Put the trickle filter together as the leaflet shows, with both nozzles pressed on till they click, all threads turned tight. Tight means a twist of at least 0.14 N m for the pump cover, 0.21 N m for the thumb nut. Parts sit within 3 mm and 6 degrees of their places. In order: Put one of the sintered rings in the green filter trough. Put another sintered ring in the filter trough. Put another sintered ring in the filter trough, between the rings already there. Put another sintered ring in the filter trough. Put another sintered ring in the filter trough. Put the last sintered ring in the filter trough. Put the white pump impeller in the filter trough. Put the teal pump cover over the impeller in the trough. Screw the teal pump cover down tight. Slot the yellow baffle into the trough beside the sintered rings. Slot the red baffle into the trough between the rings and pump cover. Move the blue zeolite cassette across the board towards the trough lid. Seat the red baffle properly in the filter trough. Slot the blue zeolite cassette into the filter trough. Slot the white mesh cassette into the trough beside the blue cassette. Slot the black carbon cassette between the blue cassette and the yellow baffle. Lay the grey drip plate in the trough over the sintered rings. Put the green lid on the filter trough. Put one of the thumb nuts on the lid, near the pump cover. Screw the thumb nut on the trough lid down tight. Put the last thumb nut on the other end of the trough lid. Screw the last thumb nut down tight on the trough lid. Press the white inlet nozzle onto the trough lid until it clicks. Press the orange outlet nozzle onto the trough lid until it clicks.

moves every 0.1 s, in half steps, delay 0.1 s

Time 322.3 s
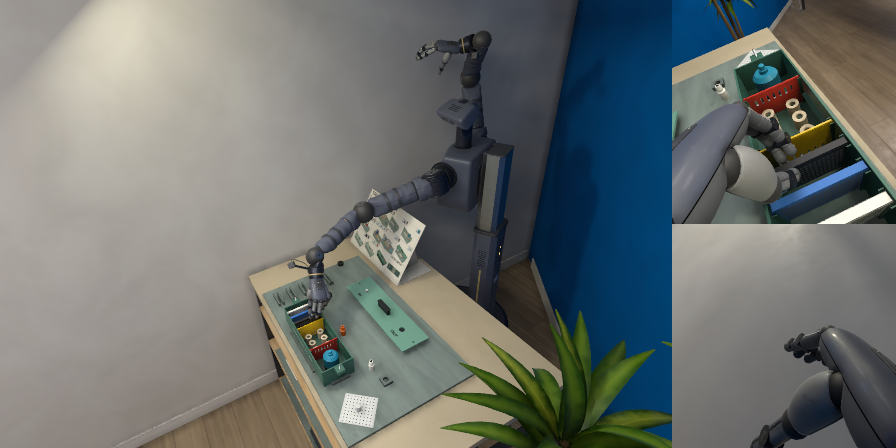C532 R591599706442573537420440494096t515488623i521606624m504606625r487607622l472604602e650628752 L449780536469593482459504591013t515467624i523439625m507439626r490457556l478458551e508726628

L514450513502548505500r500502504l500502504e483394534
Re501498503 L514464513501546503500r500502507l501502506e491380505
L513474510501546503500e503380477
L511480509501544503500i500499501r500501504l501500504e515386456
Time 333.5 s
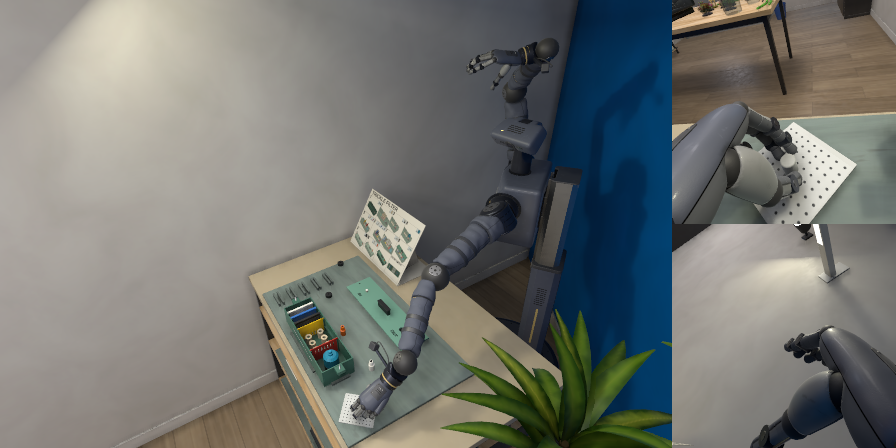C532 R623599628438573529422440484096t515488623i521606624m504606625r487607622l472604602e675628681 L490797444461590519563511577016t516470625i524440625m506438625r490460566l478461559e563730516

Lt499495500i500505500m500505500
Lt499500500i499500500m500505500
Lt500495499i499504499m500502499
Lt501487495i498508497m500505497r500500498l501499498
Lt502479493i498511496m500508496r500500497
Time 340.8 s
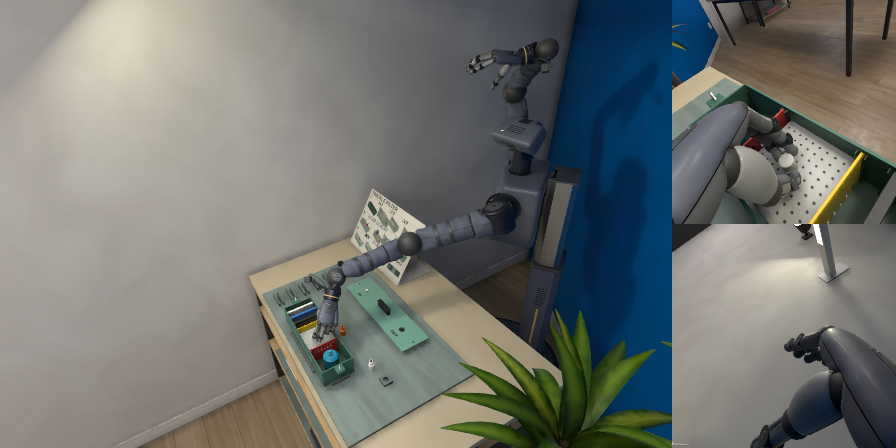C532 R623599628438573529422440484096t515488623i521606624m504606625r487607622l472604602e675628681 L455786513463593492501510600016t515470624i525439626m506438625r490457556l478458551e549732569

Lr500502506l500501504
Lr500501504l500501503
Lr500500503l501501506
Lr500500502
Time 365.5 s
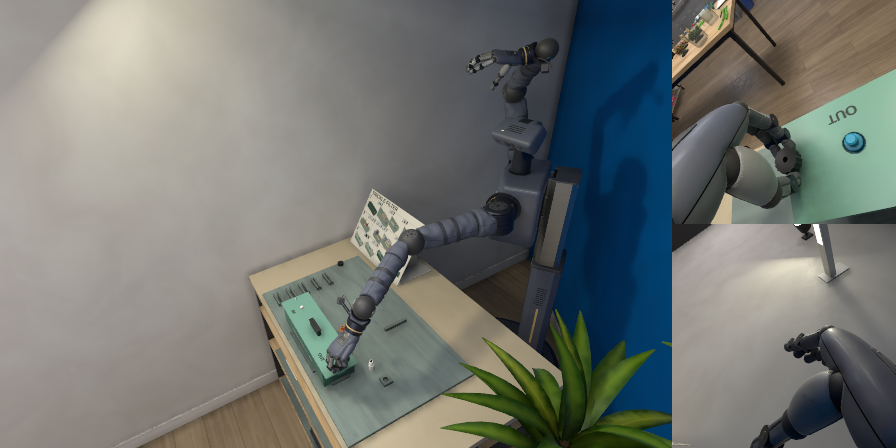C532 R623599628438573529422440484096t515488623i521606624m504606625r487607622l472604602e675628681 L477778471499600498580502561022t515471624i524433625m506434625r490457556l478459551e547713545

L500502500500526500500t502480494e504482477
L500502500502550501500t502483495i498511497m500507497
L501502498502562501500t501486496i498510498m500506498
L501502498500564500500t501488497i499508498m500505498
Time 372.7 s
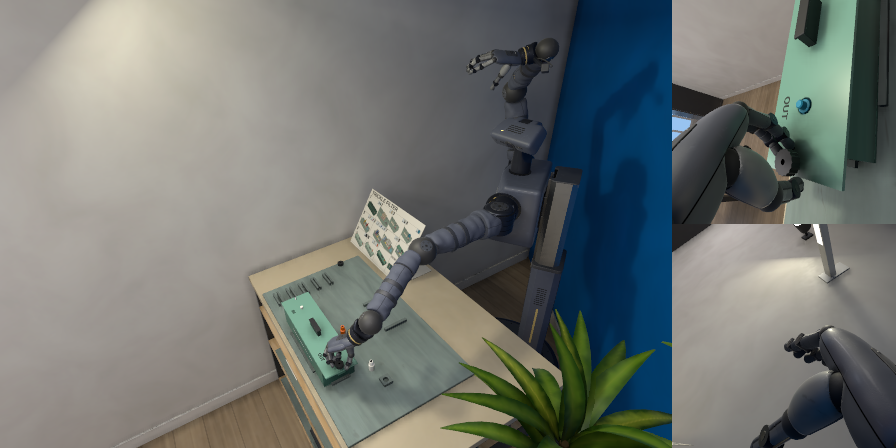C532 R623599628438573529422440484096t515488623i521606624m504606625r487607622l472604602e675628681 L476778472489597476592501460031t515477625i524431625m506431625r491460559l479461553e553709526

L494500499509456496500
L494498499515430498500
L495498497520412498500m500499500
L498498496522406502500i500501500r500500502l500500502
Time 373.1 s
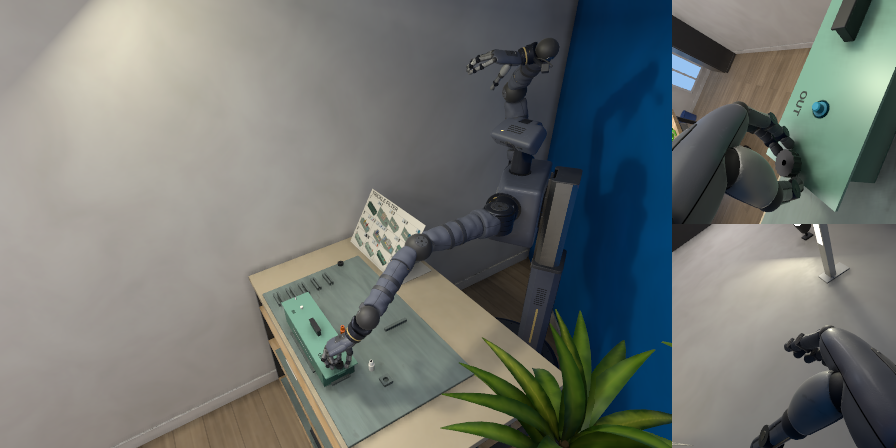C532 R623599628438573529422440484096t515488623i521606624m504606625r487607622l472604602e675628681 L476778471499599483600501498031t515477625i524430625m506431625r491460559l479461553e551709531

L500500496522406506500t500499500r500500503l500500503
L500498496519410511500r499500503l500500503e488514544
L501500498516412512500r499499503l500500503
L503500499515412514500r500500502
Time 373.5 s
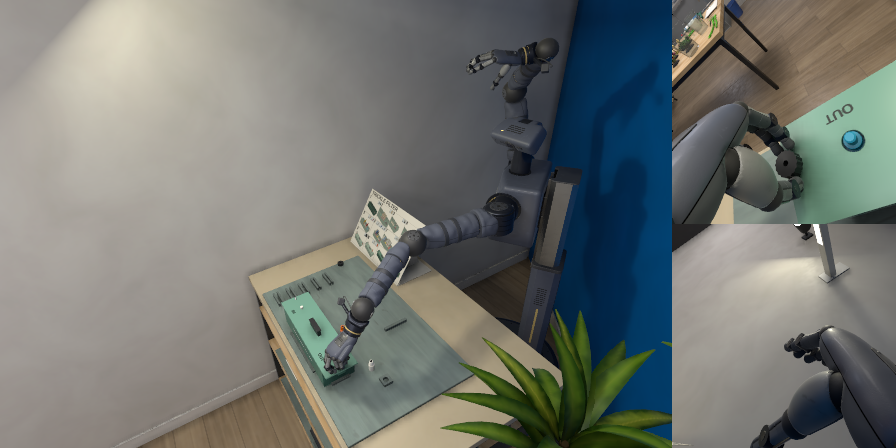C532 R623599628438573529422440484096t515488623i521606624m504606625r487607622l472604602e675628681 L476778471500600499579500561031t515477625i524431625m506430625r490460562l478461557e548711541

L503500499513412517500r500500502
L502500501509412519500e499532525
L503500502507412520500
L503500502504414521500t500495500i500503500m500504500r500500502l501500502
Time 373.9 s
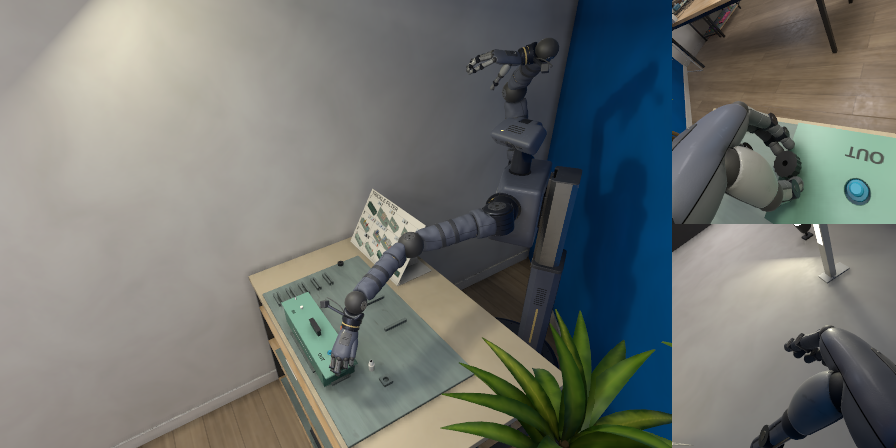C532 R623599628438573529422440484096t515488623i521606624m504606625r487607622l472604602e675628681 L476778471484599503519500598031t515476625i524431625m506430625r490460564l478461558e547720549

L503500502501428517500t500494500i500504500m500505500
L503500502499450513500t500494500i500504500m500505500
L501500498501490503500t501500500i500504500m499500500
L499500497501528494500i500504500
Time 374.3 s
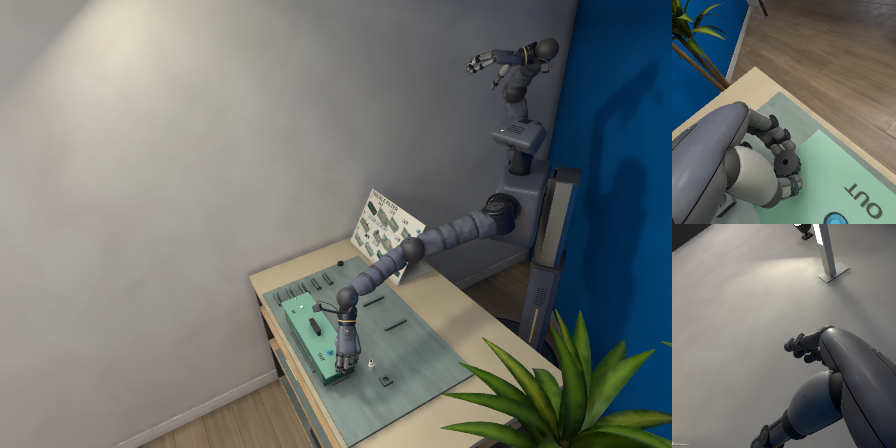C532 R623599628438573529422440484096t515488623i521606624m504606625r487607622l472604602e675628681 L476778471475597495483501599025t514474625i524435625m506433626r490460566l479461560e548723548

L498500496501558487500t501493498i500501500m500503499l500500499e496478511
L497500498500578481500t501483496i499503499m500507498r500499498l500500498
L497500498495586481500t500479494i499506498m500509497r500500497l501500497
L497498498491588481500t500479493i499508497m500509496r500500497e500462481
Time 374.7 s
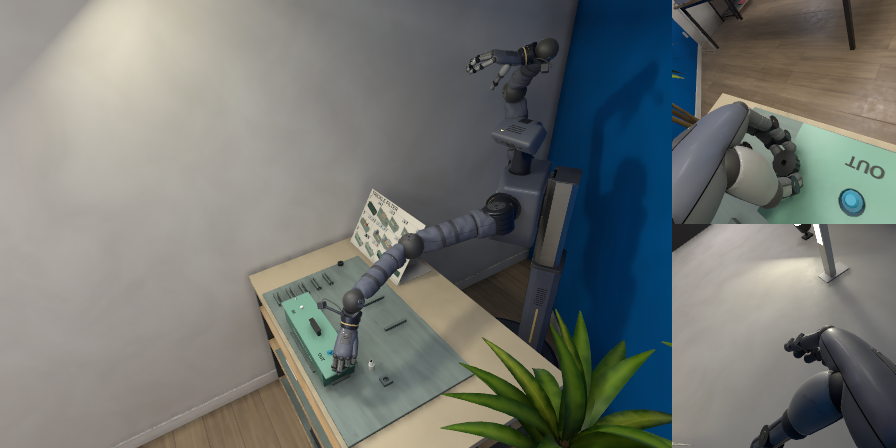C532 R623599628438573529422440484096t515488623i521606624m504606625r487607622l472604602e675628681 L476778472488599505536500593022t516472625i524436625m506434625r490460564l479461558e547718548

L497498498487588483500t500477493i499509497m500510496r500500497l501500497
L498500499486588485500r500500497
L498498499482588487500r500500497l500500498e507466460
L498498499480590491500t499477493r500500497l500500498
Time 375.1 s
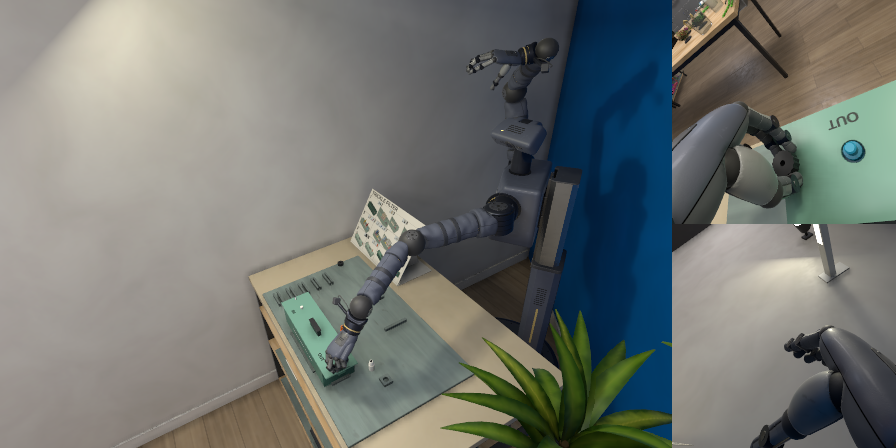C532 R623599628438573529422440484096t515488623i521606624m504606625r487607622l472604602e675628681 L476778472501600499580500560021t516472625i524437625m506435625r490460561l479461555e547712543

L500500500479592492500
L501500498477596496500i498507498r500499497l500499498
L501500498477596500500t498482494i499506498m500508497r500499498
L502500497482580503500t499493498i500502499m500503499r499500500l501500500e524502447
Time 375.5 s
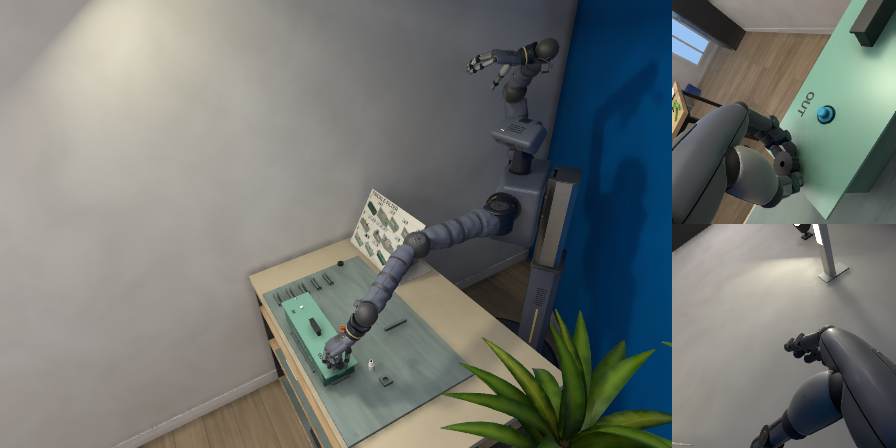C532 R624599628438573529422440484096t515488623i521606624m504606625r487607622l472604602e675628681 L476778472499599483600500496021t517472625i524437625m506435625r491460558l479460553e550709534

L502500497486556504500t499500500i500499500m500499500r500501502l500501501
L500500496496516502500t499502500i500498500m500498500
L498502496505476499500t498503500i500497500m500496500
L496500495515438498500
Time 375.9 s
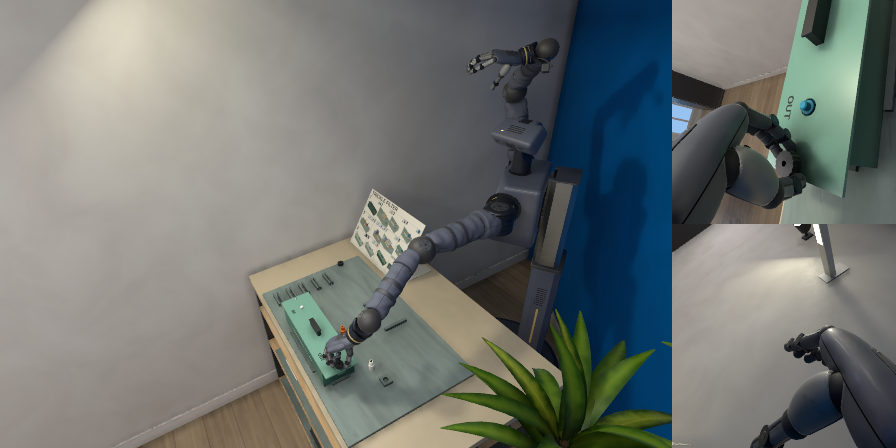C532 R623599628438573529422440484096t515488623i521606624m504606625r487607622l472604602e675628681 L476778471493597478596500473027t518476625i525434625m506433625r491460559l479461554e552709528

L497500498520414498500
L498498499522406502500t499501500r500500501l501500501e479498551
L499498497522406506500t499500500i499499501r500500502l500500503
L500498496520408509500
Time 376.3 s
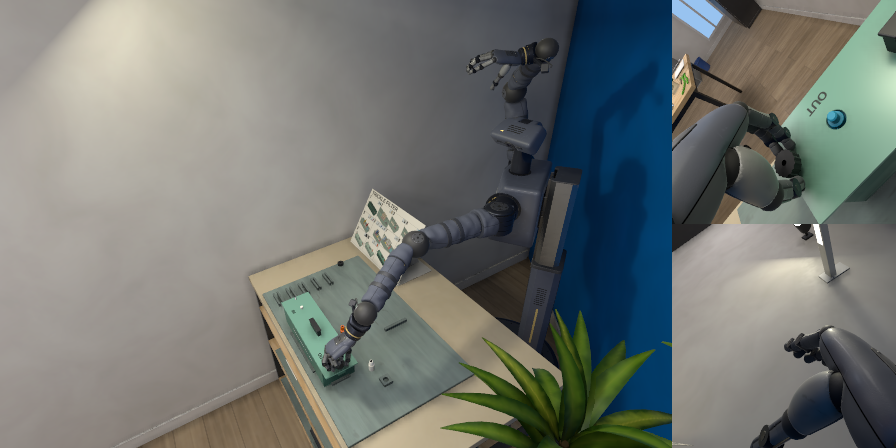C532 R623599628438573529422440484096t515488623i521606624m504606625r487607622l472604602e675628681 L476778471502600491596500529030t517477625i525433625m506431625r491461560l479461554e549709536

L502500497517412510500t499499500i499499501r500500502l500500503
L501500498515412514500i500499500r500500502l500499503
L503500499513412517500r500500502l501500502e496530535
L503500502510412518500r500500502
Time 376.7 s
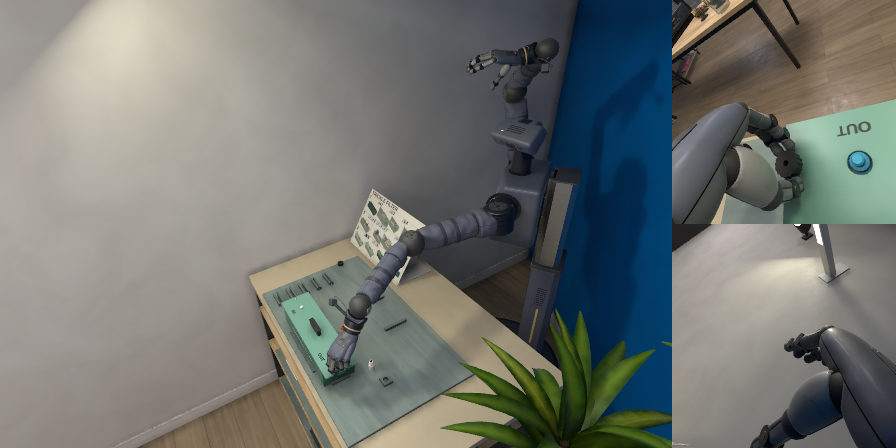C532 R623599628438573529422440484096t515488623i521606624m504606625r487607622l472604602e675628681 L476778471495600503558500581031t515477625i524431626m506431625r491461563l478461558e547714545

L503500502507412520500
L502500504504414521500t500498499i500503500m500503500r499499502l500500501
L503500502502426520500i500505500m500505500
L503500502501444514500i500505500m500505500
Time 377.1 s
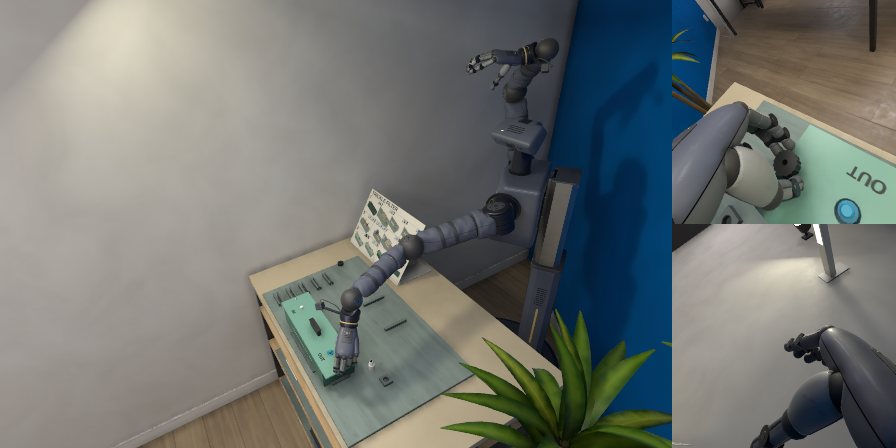C532 R623599628438573529422440484096t515488623i521606624m504606625r487607622l472604602e675628681 L476778471477597498494500600027t515475624i524434626m506433626r490460565l479461559e548723549

L503500499500482504500t500501500i500506500m500501500
L498500499501520494500t500498500i500501500m500502499e501488503
L497500498501554487500t501489498i499504499m500505498r500500499l500500498
L497498498499576483500t501484496i499506497m500507497r500500497l501500497
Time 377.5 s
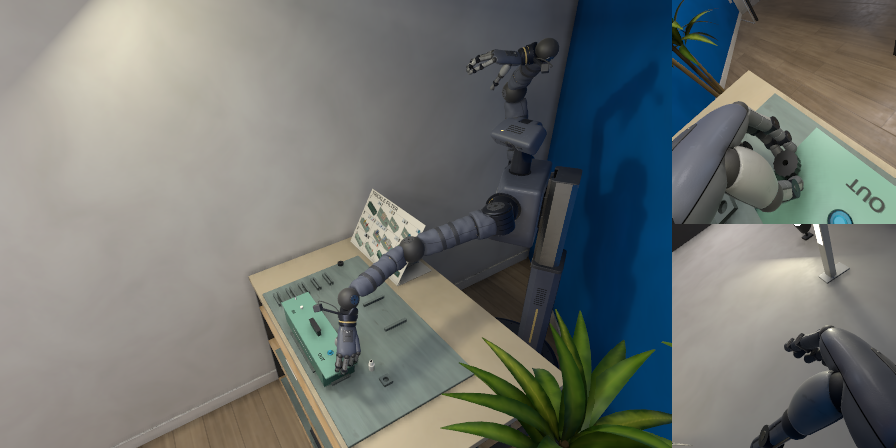C532 R623599628438573529422440484096t515488623i521606624m504606625r487607622l472604602e675628681 L476778471478598499496500600025t515475624i524436626m506434625r490460566l479461560e548723548

L497498498495584481500
L497498498492586482500t500485496i499506498m500507497r500500497l501499497e499456483
L496498500490588482500r500500497
L497498501486588485500t500483495i498507498m499508497l500500498
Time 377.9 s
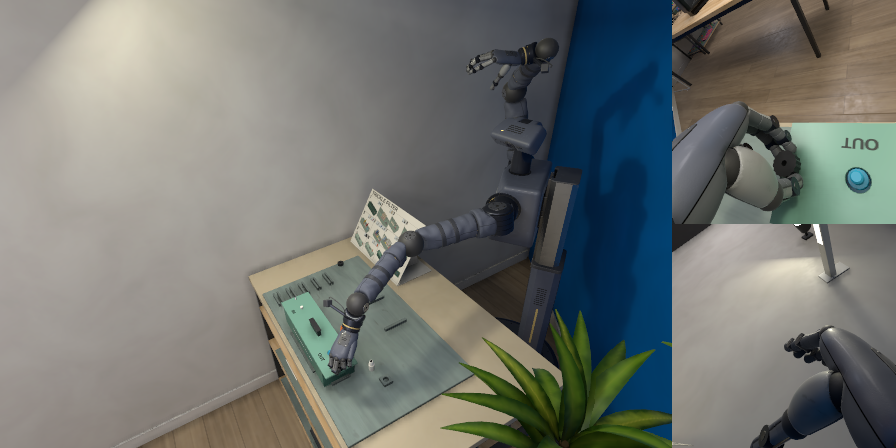C532 R623599628438573529422440484096t515488623i521606624m504606625r487607622l472604602e675628681 L476778471493600504554500584022t516474624i524437625m506435625r490460562l479460556e547716547

L499498502483590485500t500481495i498508498r500500497l500500498
L499498502479590488500t500480494m500509497l500500498e509470457
L501500503477592491500r500499497l500499498
L502500501477594496500l500499498
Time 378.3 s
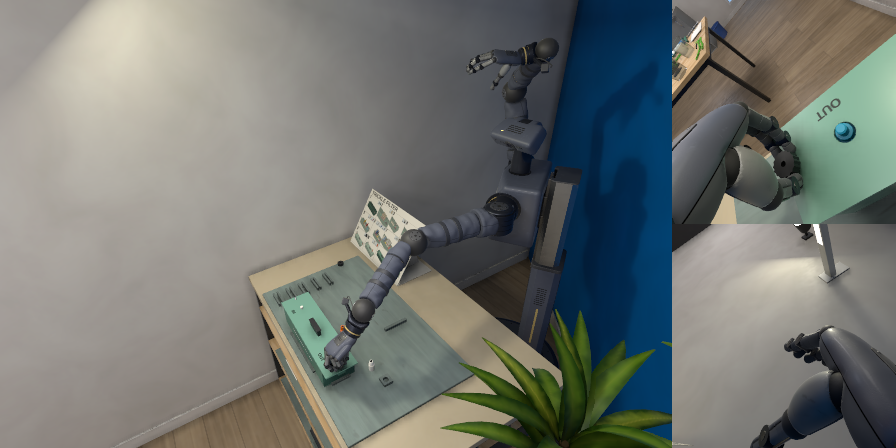C532 R623599628438573529422440484096t515488623i521606624m504606625r487607622l472604602e675628681 L476778472503600492594500534022t516473624i523437625m506436625r490460559l479460553e548709539

L503500502478598498500t499482495m500508497
L504500500478586501500t499492498i500504499m500504498l501500500
L503500499485564502500t499500500i500499500m500499500r500501501l500501501
L503500499492536502500t499502500i500498500m500498500
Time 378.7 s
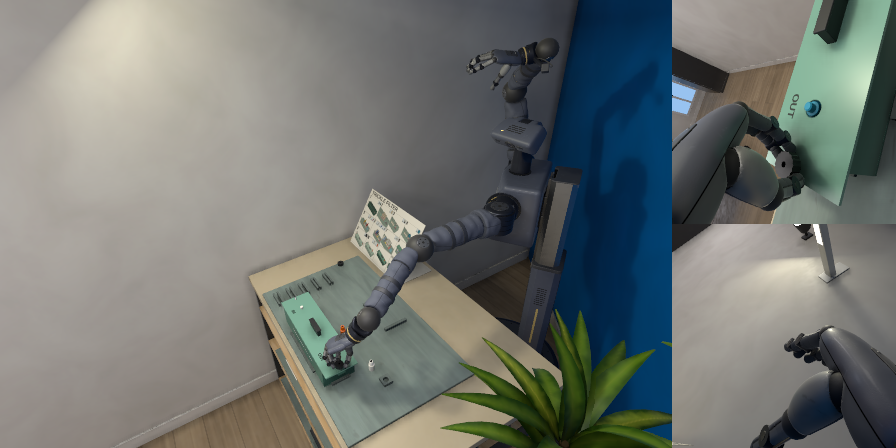C532 R623599628438573529422440484096t515488623i521606624m504606625r487607622l472604602e675628681 L476778472493597478596501471023t518474624i524437625m506436625r490459557l479459552e552709530

L501502498497516501500t499502500i499497500m500496500
L501502498
Lt499501500
hold
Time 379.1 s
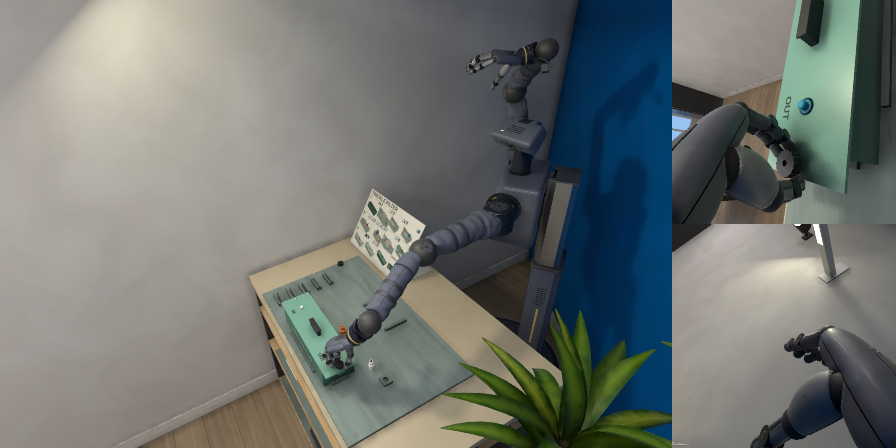C532 R623599628438573529422440484096t515488623i521606624m504606625r487607622l472604602e675628681 L476778471489597476592500461029t517477624i523434625m506432626r490460558l478460553e553710525

Lt499499500
hold
L502502501
Lt500499500
Li501500500
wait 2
L498502499504482498500e494486510
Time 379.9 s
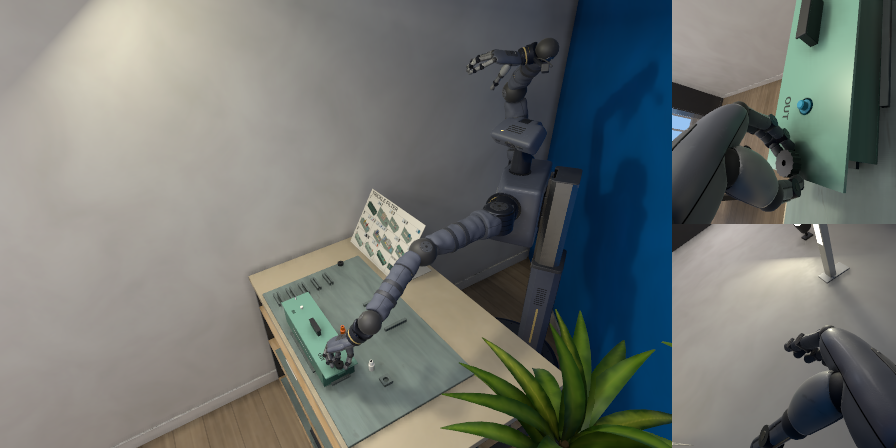C532 R623599628438573529422440484096t515488623i521606624m504606625r487607622l472604602e675628681 L476778472489597477592501461028t516476624i523433625m506432626r490460558l478460553e553710526

Re500500500 L497502498506460497500
L497500498514432496500e480488546
L496502495520412498500
L497502498522406502500
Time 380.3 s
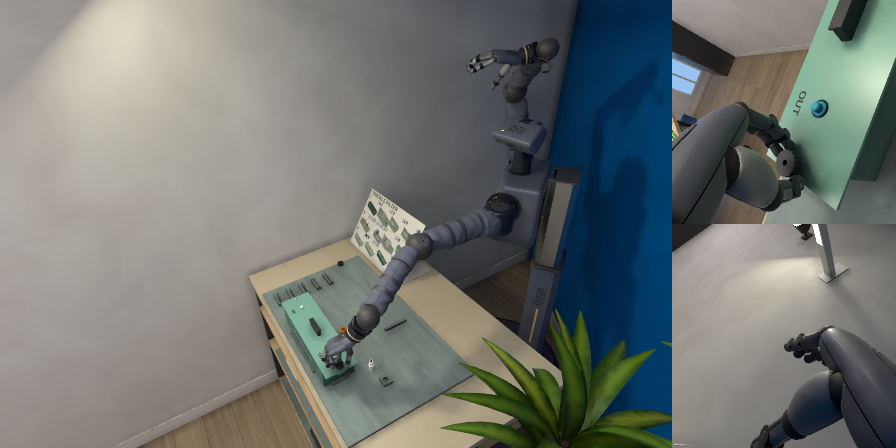C532 R623599628438573529422440484096t515488623i521606624m504606625r487607622l472604602e675628681 L476778471499598482600500496028t516476624i524433625m506432626r490460558l478460553e551707531

L498500496520406505500
L500498496520408509500i499500500e488514544
L502498497518410513500
L501498498514412515500
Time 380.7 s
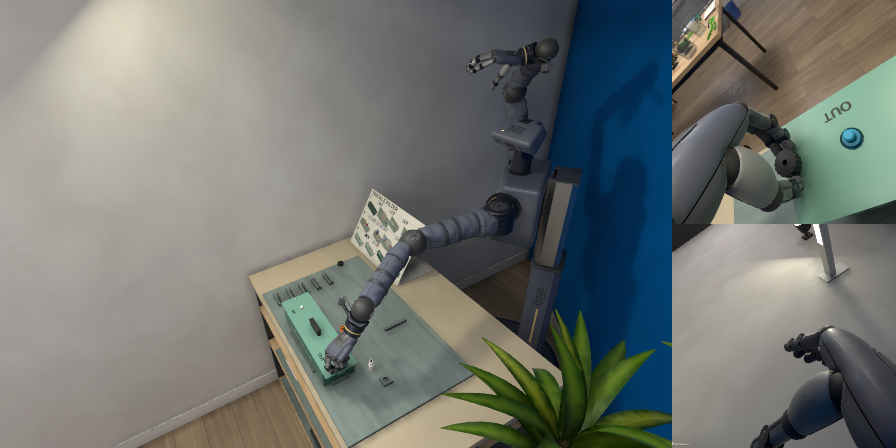C532 R623599628438573529422440484096t515488623i521606624m504606625r487607622l472604602e675628681 L476778471501600499580500560029t516476624i523434625m506432626r490460558l478460553e548710541

L502500501511414516500t501499499
L503500502509412519500
L503500502507412520500
L503500502504414521500t499497500i501502500m500504499r500500508l501501507e504530505
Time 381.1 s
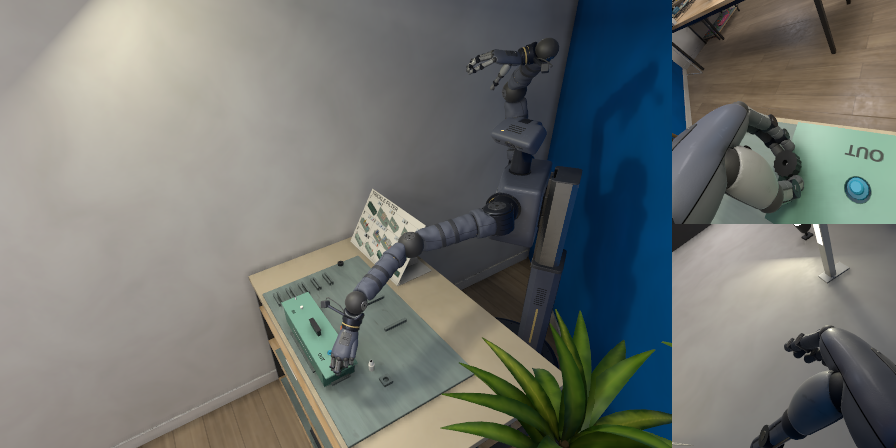C532 R623599628438573529422440484096t515488623i521606624m504606625r487607622l472604602e675628681 L476778471485599502521501598028t516476624i523434625m506432626r490460558l478460553e547720549

L503500502500428519500t499500501i501504501m500506500
L502500501499448513500t499502501i501504500r500499506
L502500501500486504500t500497499i500500499m500501499
L500500500503524495500t501488497i499503498m499505497r500499498l500499498
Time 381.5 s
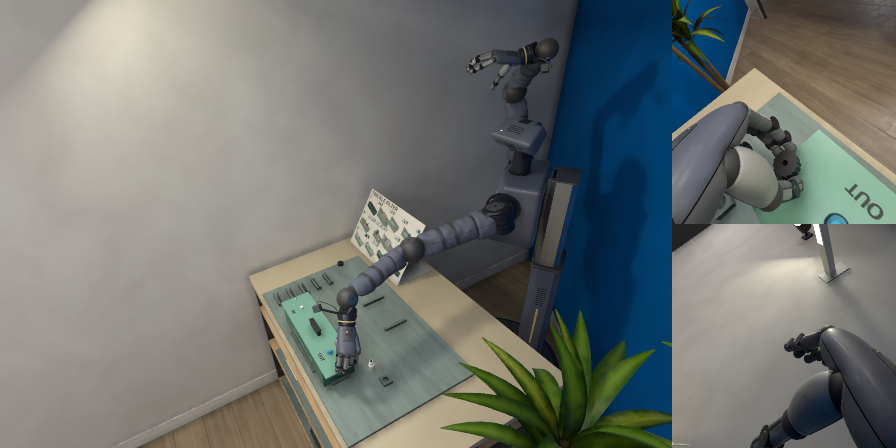C532 R623599628438573529422440484096t515488623i521606624m504606625r487607622l472604602e675628680 L476778471476597495484501599026t515477625i524437626m507435626r490460566l479461560e548723548

L497500501501556487500t502480495i498507498m499508496r500500497l501500497
L497498498500576481500t501481495i498509497m499510496r500500497l501500497e496464500
L497498498496584479500t500484496i499508498m500509497r500500497l501500497
L497498498491588481500t499483495i499510497m500510496r500500497
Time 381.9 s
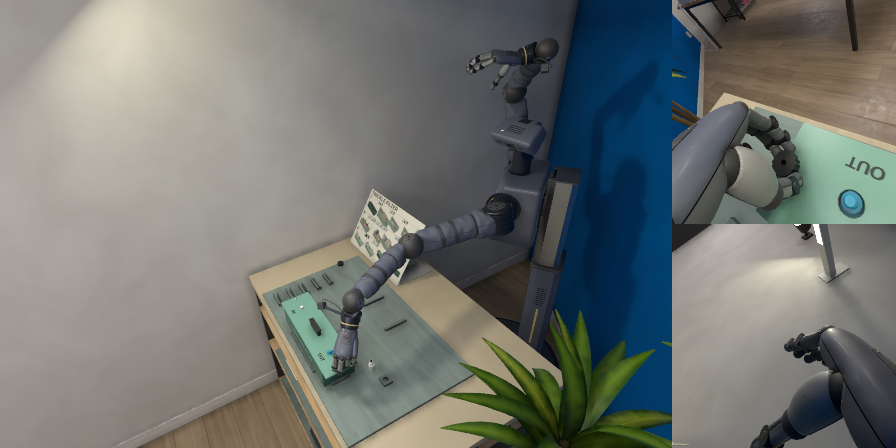C532 R623599628438573529422440484096t515488623i521606624m504606625r487607622l472604602e675628681 L476778471486599504527500596022t516473624i523436625m506435625r490460563l479461557e547720549

L498498499488588481500i499509498m500509497r500500497l500500498
L500498500484588484500t499482495i499508498r500500497l500500498
L500498500483588485500t499481494m500509496l500500498e507466460
L500500500481590489500r500499497l500499498
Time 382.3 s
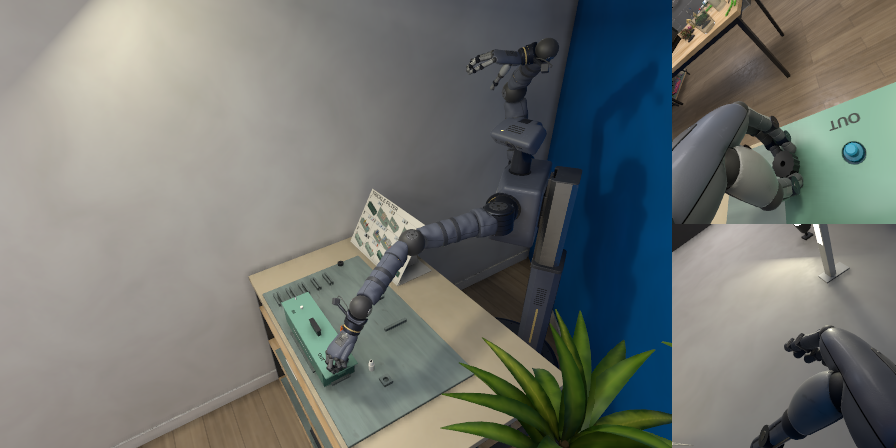C532 R623599628438573529422440484096t515488623i521606624m504606625r487607622l472604602e675628681 L475778472500600499579501561022t516473624i524437625m506436625r490460559l479461554e547712544

L502500501480592491500
L502500501478594494500e519486448
L504500500476598497500t498484496i499507498m500508497l500499499
L505500499478584501500t499493498i500503499m500503499
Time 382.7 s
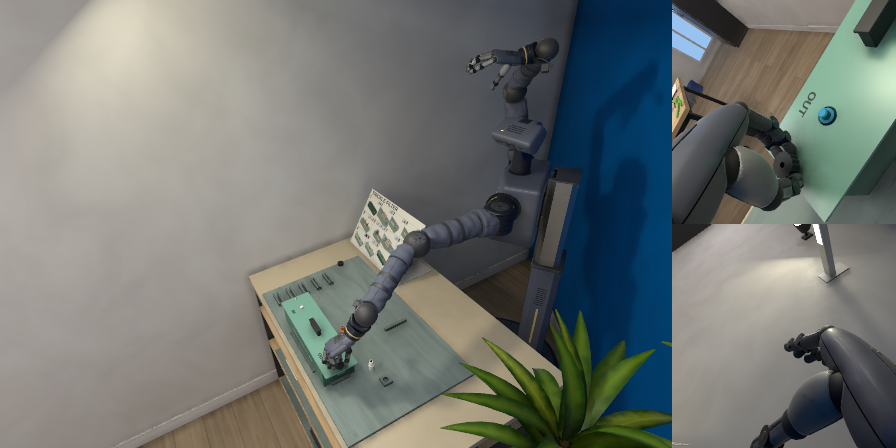C532 R623599628438573529422440484096t515488623i521606624m504606625r487607622l472604602e675628681 L476778472500599483600500499022t517474624i524438625m506436625r491459557l479460552e550708534

L504502498485560502500t499500500i500499500m500499500l500500501
L502502497495520501500t499501500i500498500m500498500r500500501l500501501
L500502496505480499500t498502500i500497500m500497500
L499502495514442496500
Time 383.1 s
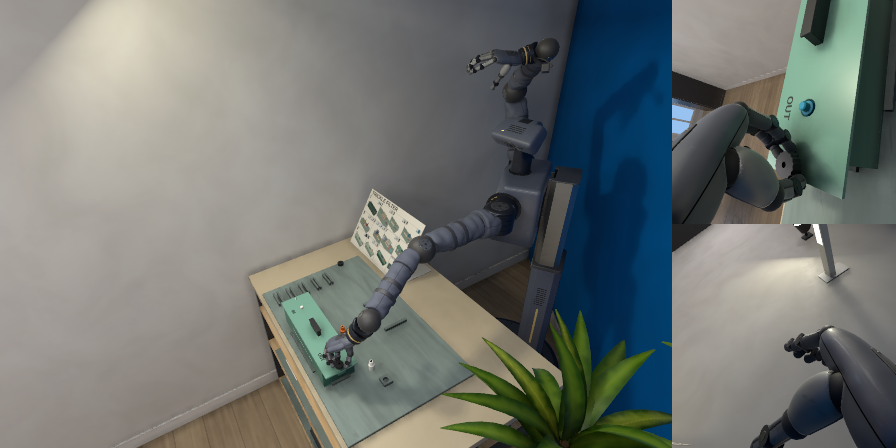C532 R623599628438573529422440484096t515488623i521606624m504606625r487607622l472604602e675628681 L476778472493597477596501472027t518476624i524435625m506434625r491459558l478460552e552708528

L496502495520416498500m500498500e481494547
L498500496522406502500t500499500
L500498496521406503500
L500498496519408507500
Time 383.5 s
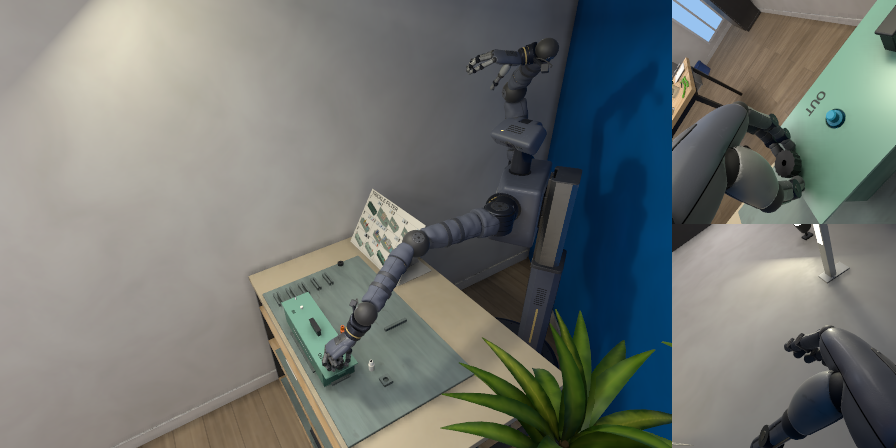C532 R623599628438573529422440484096t515488623i521606624m504606625r487607622l472604602e675628681 L476778471503600492594500535028t517476624i524434625m507432625r491459558l478460553e548709538

L501500498518410513500e487522541
L503500499516412516500
L503500499513414517500
L503500499510412518500t500498499
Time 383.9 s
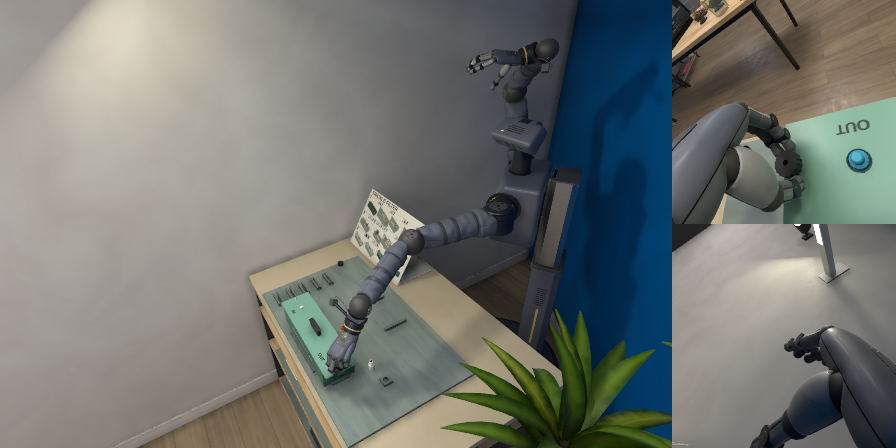C532 R623599628438573529422440484096t515488623i521606624m504606625r487607622l472604602e675628681 L476778471495600503560501580028t517476624i524434625m507432625r491459558l478460553e547712545

L503502502507412520500t500499499
L502502504506412522500t499500500i500499501m500502500r500501504l501501504
L503500502502424520500i500503501m500505500r499501508l501501507e505522496
L503500502501442514500t499501501
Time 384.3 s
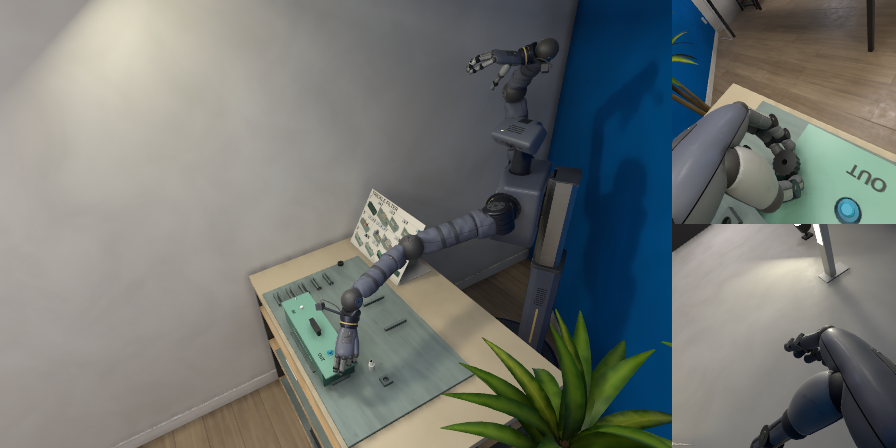C532 R623599628438573529422440484096t515488623i521606624m504606625r487607622l472604602e675628681 L476778471478598498495501600028t516476624i524434626m507434625r490460562l479461556e547722549

L502500501500478507500i500506500m499500500
L500500500500516496500t500499500i500502499m500502499
L497498501501550487500t500490498i499504498m500505498r500500499l500500499
L496498500500574481500t501483496i498507497m500508497r500500497l500500497
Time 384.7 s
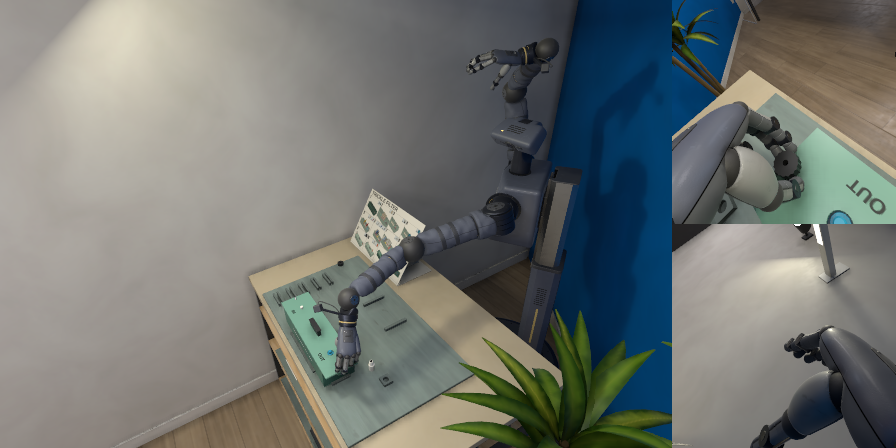C532 R623599628438573529422440484096t515488623i521606624m504606625r487607622l472604602e675628681 L476778471478598498494501600026t516476625i524437625m506435625r490460566l479461559e548723548

L496498500496586479500t501479494i498511497m499510496l501500497e493458491
L496498500492588482500t501483495i498510497r500500497
L497498501490588482500t501482495r500500497l501499497
L499498502487588483500t501484496i499508498m500508497
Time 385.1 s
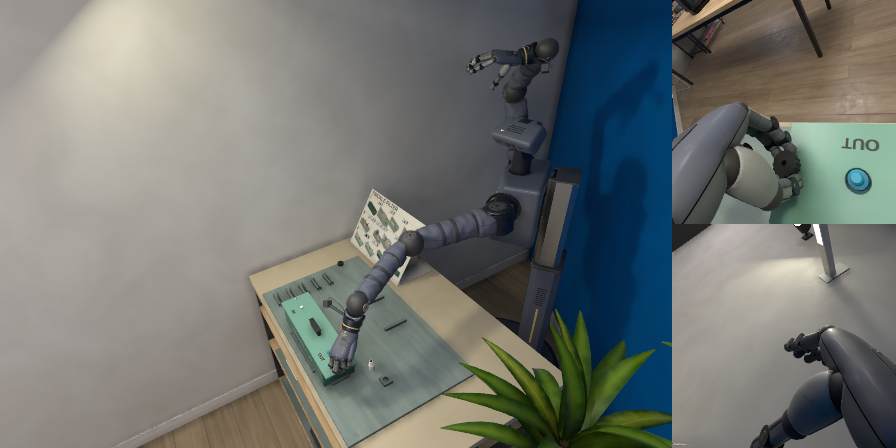C532 R623599628438573529422440484096t515488623i521606624m504606625r487607622l472604602e675628681 L476778471495600503560501580022t516474624i523438625m505437625r490460562l479461556e547713546

L499498502483588485500t500486496m501507497r500500497l500500498
L501498503481590489500t500484496m500508497r500499497l500500498e510470459
L501500503478590489500t500481494i498509497m500509496l500500498
L502500504476594493500t500483495i498508497m500508496r500499498l500499498e515486451
